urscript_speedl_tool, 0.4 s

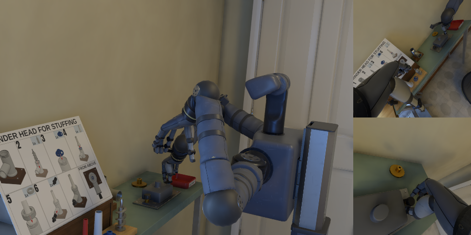R 2 625 1800, -1 100 -1, -37 0 93, 15, tips 15 26 124, 15 68 126, 6 43 72, -10 40 65, -22 40 58. L 27 352 1276, 0 100 0, 71 0 -70, 96, tips 15 12 123, 21 -106 124, 4 -106 125, -13 -107 122, -28 -104 102. Base. Camera 669, 1 19 98, 100 -7 0

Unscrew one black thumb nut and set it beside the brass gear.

speedl(in_tool([0.001, 0.003, -0.001, 0.01, 0.00, -1.13]), a=5) # right
rq_move(255) # right
set_thumb([0.002, 0.036, -0.009]) # right
set_index([0.006, -0.033, -0.011]) # right
set_middle([0.001, -0.001, -0.010]) # right
set_ring([0.000, 0.001, -0.009]) # right
set_little([0.003, 0.003, -0.010]) # right
speedl(in_tool([0.000, 0.000, 0.000, 0.00, 0.00, 0.00]), a=5) # left
rq_move(0) # left
set_thumb([0.000, 0.000, 0.000]) # left
set_index([0.000, 0.000, 0.000]) # left
set_middle([0.000, 0.000, 0.000]) # left
set_ring([0.000, 0.000, 0.000]) # left
set_little([0.000, 0.000, 0.000]) # left
set_base([0.000, 0.000, 0.000])
